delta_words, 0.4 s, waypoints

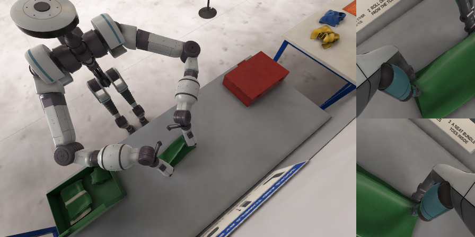R -152 1128 176, -8 99 15, 73 16 -66, 0, tips 21 45 154, 31 64 156, 7 64 155. L -16 1128 344, -12 99 9, -59 -15 80, 0, tips 19 -48 153, 30 -62 155, 6 -61 154. Base. Camera 1988, -6 90 42, 100 7 0

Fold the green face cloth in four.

R down 2 near 2 tipaway 0t504535485i497476489m500490495 L right 2 tipnear 1 tipright 1t506466486i499523490m501509495 B500500500
